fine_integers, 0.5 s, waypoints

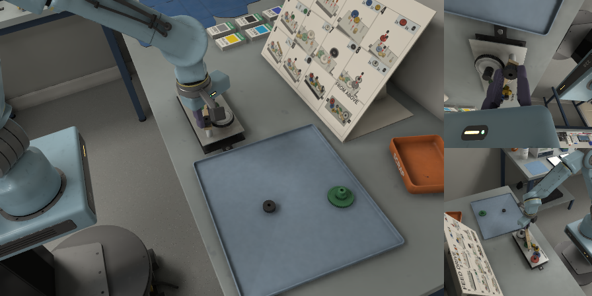R 500 -119 86, 0 0 -100, -93 -37 0, 23. Base. Camera 396 -674 589, 16 67 -73, 92 -36 -12
49953,-11916,8592,25949,-17686,59,2342,0,0,0

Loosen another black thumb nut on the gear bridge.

50568,-12424,8602,30565,-7344,229,1386,-12,1,1
